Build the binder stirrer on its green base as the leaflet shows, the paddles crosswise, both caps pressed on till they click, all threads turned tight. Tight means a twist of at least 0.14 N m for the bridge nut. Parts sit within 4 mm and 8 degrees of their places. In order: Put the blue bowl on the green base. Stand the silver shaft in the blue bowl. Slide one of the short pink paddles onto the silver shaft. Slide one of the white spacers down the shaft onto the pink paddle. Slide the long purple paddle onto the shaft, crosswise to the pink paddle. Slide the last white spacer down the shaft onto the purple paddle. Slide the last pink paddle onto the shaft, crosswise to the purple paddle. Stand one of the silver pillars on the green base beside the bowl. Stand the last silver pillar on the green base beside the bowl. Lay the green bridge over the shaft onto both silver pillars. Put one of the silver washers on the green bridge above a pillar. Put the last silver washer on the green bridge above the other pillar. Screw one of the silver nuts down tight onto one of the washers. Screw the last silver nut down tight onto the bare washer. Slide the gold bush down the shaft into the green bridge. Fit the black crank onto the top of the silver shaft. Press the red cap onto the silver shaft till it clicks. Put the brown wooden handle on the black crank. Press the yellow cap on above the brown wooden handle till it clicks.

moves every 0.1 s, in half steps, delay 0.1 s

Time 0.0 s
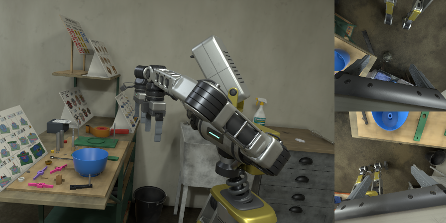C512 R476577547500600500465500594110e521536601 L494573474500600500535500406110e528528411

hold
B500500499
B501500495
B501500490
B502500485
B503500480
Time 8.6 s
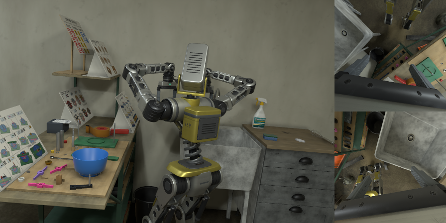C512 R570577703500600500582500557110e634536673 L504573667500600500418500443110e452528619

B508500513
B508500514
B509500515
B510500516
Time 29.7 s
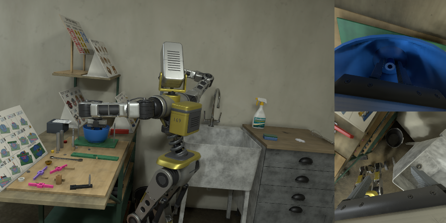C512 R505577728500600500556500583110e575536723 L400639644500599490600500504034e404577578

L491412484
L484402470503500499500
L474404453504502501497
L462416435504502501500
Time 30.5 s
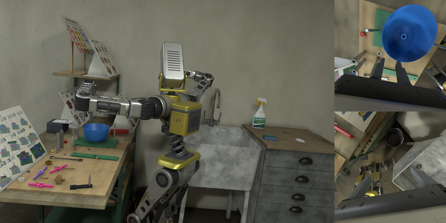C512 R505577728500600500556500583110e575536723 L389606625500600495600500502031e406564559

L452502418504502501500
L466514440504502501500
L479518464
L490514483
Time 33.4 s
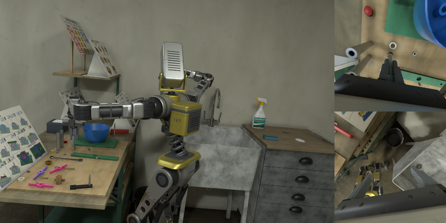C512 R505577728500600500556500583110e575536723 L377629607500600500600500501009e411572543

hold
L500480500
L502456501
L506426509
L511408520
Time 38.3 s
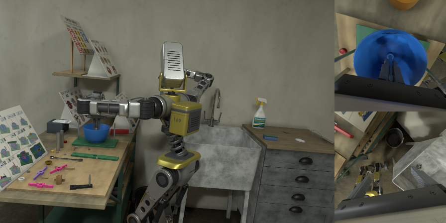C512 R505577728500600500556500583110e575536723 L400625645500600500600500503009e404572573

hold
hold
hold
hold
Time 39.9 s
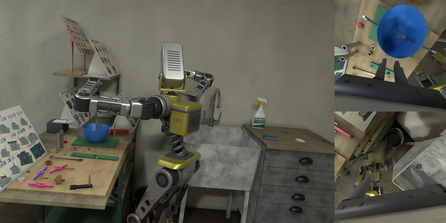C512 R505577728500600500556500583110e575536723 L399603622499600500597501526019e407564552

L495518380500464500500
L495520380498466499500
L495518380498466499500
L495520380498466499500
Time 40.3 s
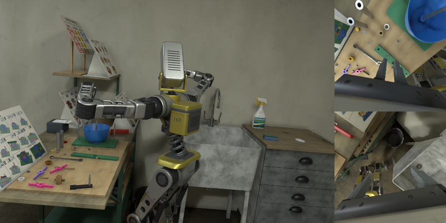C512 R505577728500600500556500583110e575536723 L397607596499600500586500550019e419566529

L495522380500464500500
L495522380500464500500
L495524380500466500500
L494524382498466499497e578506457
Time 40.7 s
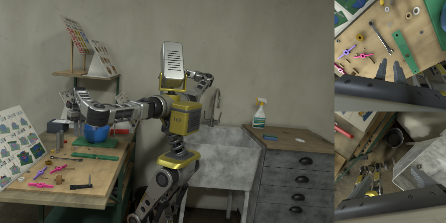C512 R505577728500600500556500583110e575536723 L396611570500600501570500571019e437568512

L494526382498466499500e573508465
L494526382500466500500e568504472
L494526382499464502500e561500479
L496528383499464502500e550500484
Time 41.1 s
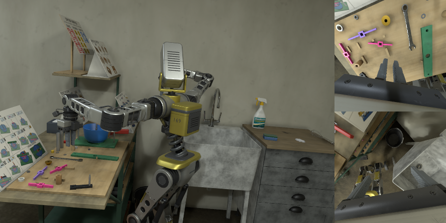C512 R505577728500600500556500583110e575536723 L394617544500600501550499587016e454569504

L496532383500466500500e540502488
L494532382500466500500e530500492
L496536383497466501500e523500494
L495538390497468501500e512502496
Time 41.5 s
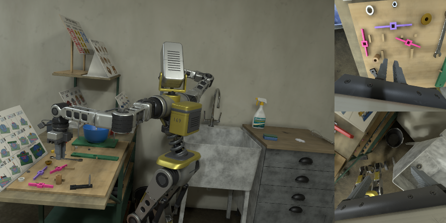C512 R505577728500600500556500583110e575536723 L393623519500600501525499597016e463569501

Re500498500 L497542408499474502500e503506499
L496544432500480500500e492506502
L498544464e489504502
L498540492e492506502
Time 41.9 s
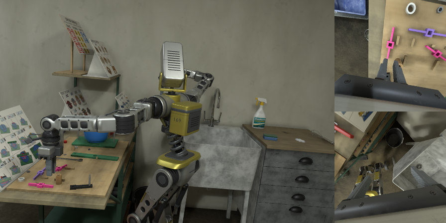C512 R505577728500600500556500583110e575536723 L392632499500600500505500600016e464570501

L499524502499500502500
hold
hold
hold
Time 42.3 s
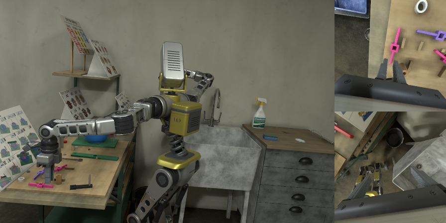C512 R505577728500600500556500583110e575536723 L392638497500600500504500600016e463571501

L500500500
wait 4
L498514503
L495528507
L495532507
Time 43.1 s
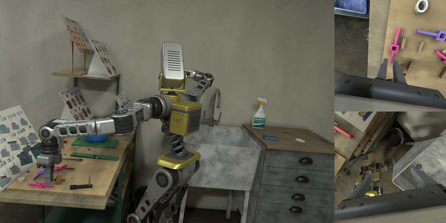C512 R505577728500600500556500583110e575536723 L392640498500600500504500600016e463571501

L497528501498498499500
L501516498
L500504500500500500500
hold
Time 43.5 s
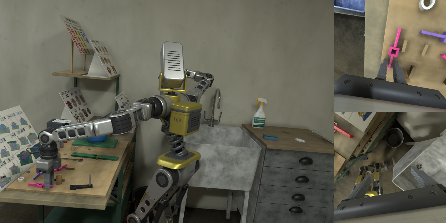C512 R505577728500600500556500583110e575536723 L391645498500600499503501600016e461571501

L500500500
L500500500500500500484
hold
hold
hold
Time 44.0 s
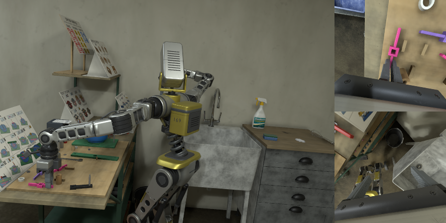C512 R505577728500600500556500583110e575536723 L391645498500600500504500600005e461571501

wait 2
L500480500
L499458502
L502434508
L504420519e514498497
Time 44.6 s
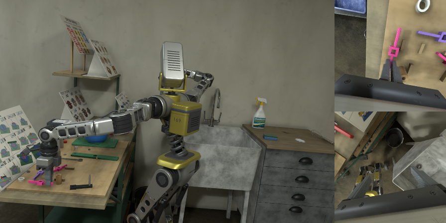C512 R505577728500600500556500583110e575536723 L391640498500600500504500600005e462570501

L506420551
L509428582500498500500
L514440600
L516452608501498498500e489502502
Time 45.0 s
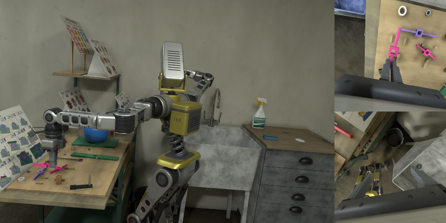C512 R505577728500600500556500583110e575536723 L393624509499600499503501600005e465569501

L514460614e476504503
L514466617e467502506
L516470618503498499500e459500511
L516472618e449500514
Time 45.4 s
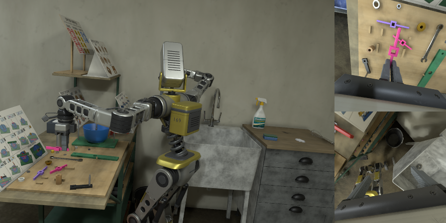C512 R505577728500600500556500583110e575536723 L396614532500600499502501600005e461569501

L514476617501498498500e438500520
L513478618
L515480619
L516482618500498500500
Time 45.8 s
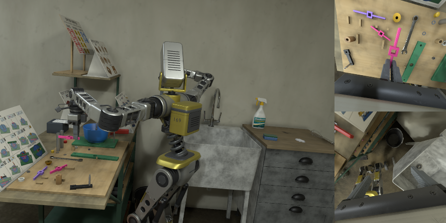C512 R505577728500600500556500583110e575536723 L400609557500600499501501600005e448569506

L517484616
L516486618503498499500
L515486619503498499500
L515486619
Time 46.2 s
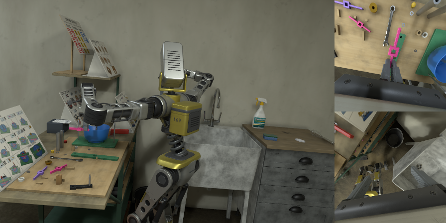C512 R505577728500600500556500583110e575536723 L403605583500600499499501600005e429567518

L516490618500498500500
L514492617e434486603
L514492617500498500500e445482605
L514492617e455484612
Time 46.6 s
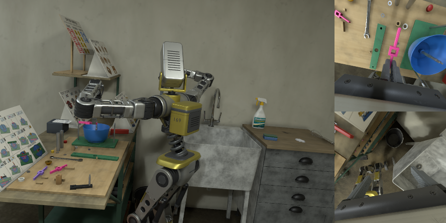C512 R505577728500600500556500583110e575536723 L407603608500600499498501600005e413565539

L515496612502498501500e466488605
L514500600
L509506574503498499500
L506508548
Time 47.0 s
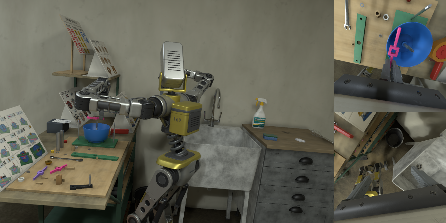C512 R505577728500600500556500583110e575536723 L411602632500600499497501600005e405562562

L503506524
hold
hold
hold
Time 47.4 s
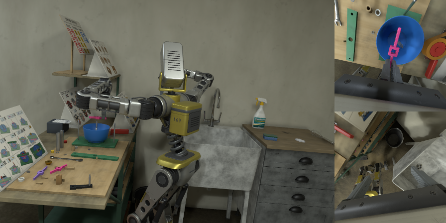C512 R505577728500600500556500583110e575536723 L412603639500600500496500600005e404563569

hold
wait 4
L494502513
L487506525
L485510529
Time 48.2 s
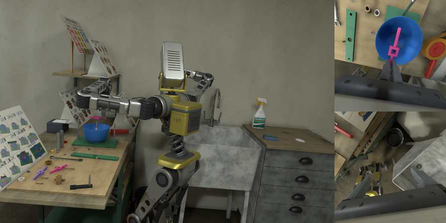C512 R505577728500600500556500583110e575536723 L411603641500600500496500600005e404563569

L487512523
L492508512
hold
hold
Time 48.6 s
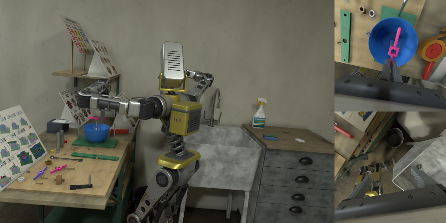C512 R505577728500600500556500583110e575536723 L409605644500600500496500600005e404563574

L502500501
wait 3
L500514500
L500526500
L500534500
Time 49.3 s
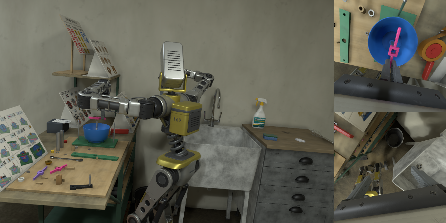C512 R505577728500600500556500583110e575536723 L409606645500600500496500600005e404564574

L500534500
L500536500
L500536500
L500532500
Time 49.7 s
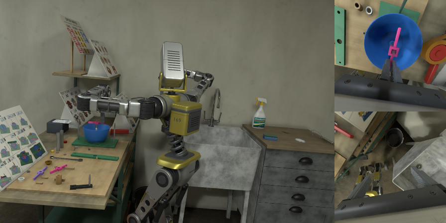C512 R505577728500600500556500583110e575536723 L409614645500600500496500600005e404567573

L500528500
L500522500
L500518500
L500510500
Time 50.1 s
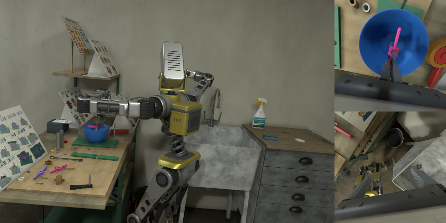C512 R505577728500600500556500583110e575536723 L409620645500600500496500600005e404570573

hold
L500500500
hold
L500502500
L500518500
L500534500
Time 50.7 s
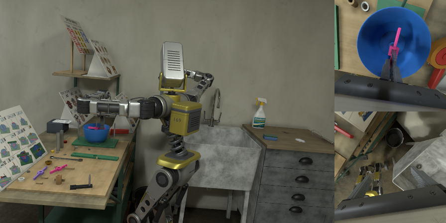C512 R505577728500600500556500583110e575536723 L409621645500600500496500600005e404571573

L500548500
L500554500
L500546500
L500530500
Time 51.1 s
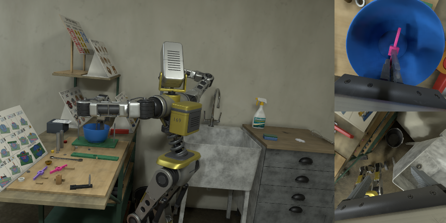C512 R505577728500600500556500583110e575536723 L409631645500600500496500600005e404575573

L500516500
hold
hold
hold
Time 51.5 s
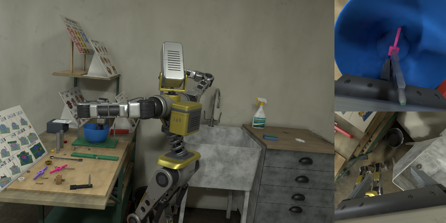C512 R505577728500600500556500583110e575536723 L409635645500600500496500600005e404577573

L500502500500500500512
hold
hold
hold
hold
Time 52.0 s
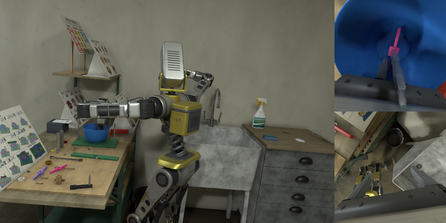C512 R505577728500600500556500583110e575536723 L409635645500600500496500600017e404577573

hold
L500478500
L500454500
L498430499500502500500
L496414495499504502503
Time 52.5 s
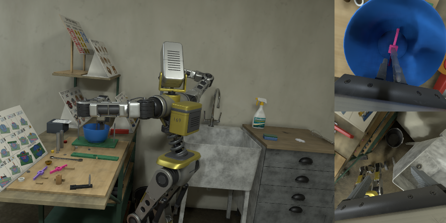C512 R505577728500600500556500583110e575536723 L409629645500600500496500600017e404575573

L490396490499510504500e501446496
L482388483499520504503
L468396468500536510500
L455414457501550516504
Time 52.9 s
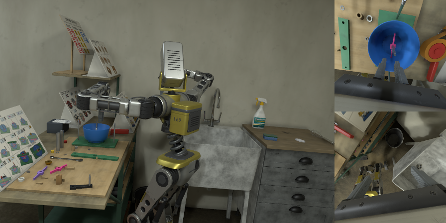C512 R505577728500600500556500583110e575536723 L406606642497600500508500600023e404565571

L446446448504560519500
L444478447506564519504
L441510448509564518500
L443534449512564518504
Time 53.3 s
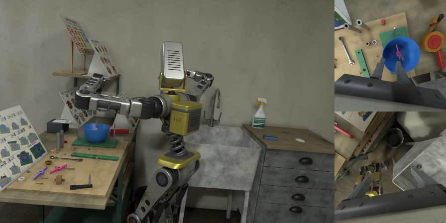C512 R505577728500600500556500583110e575536723 L394597631485598509550500586031e406561559

L446558448513564516500
L449578450514564515503
L456594458515556510500
L465604466512546508500
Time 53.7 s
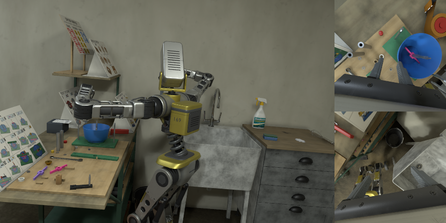C512 R505577728500600500556500583110e575536723 L382610621482595527584500555038e412569540

L475606476508532506500
L484600484507520505500
L492578490503510502500
L498554496502504501500
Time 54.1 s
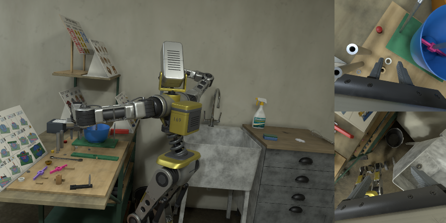C512 R505577728500600500556500583110e575536723 L378632616486592536593500535038e417575532

L500526500
hold
L500500500
hold
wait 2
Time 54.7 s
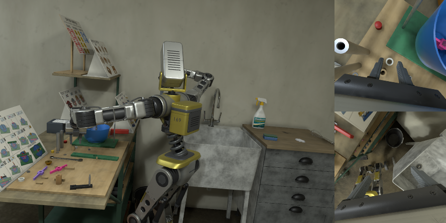C512 R505577728500600500556500583110e575536723 L378637616486592537594500535038e418577532

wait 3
L500512500
L500526500
L500532500
L500526500
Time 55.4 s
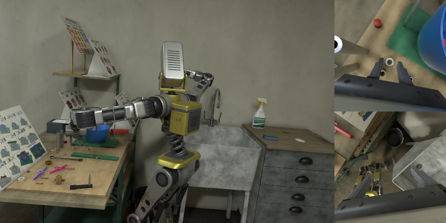C512 R505577728500600500556500583110e575536723 L378641616486592537594500535038e417578532

L500514500e497498505
L500506500501500498500
hold
hold
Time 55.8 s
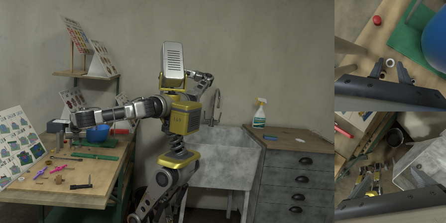C512 R505577728500600500556500583110e575536723 L377644616487592537594500535038e417578533

hold
L500500500500500500462
hold
hold
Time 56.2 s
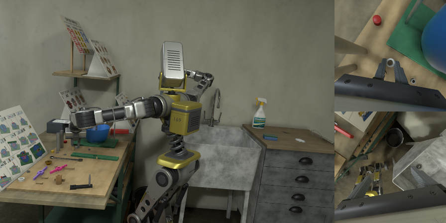C512 R505577728500600500556500583110e575536723 L377644616487592537594500535022e417578533

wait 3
L502480501
L502458501
L504430505
L506408512
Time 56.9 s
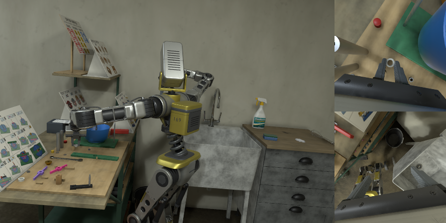C512 R505577728500600500556500583110e575536723 L378639616487592537594500535022e417577532

L512396521
L520394531
L528398544
L536406554e472472541
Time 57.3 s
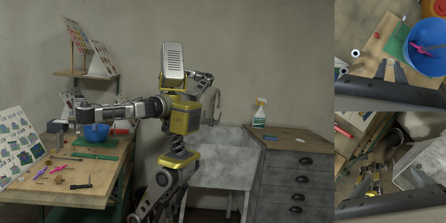C512 R505577728500600500556500583110e575536723 L380618620487592537594500535022e416572533

L542426563e473472550
L543448564
L536478554
L524500536
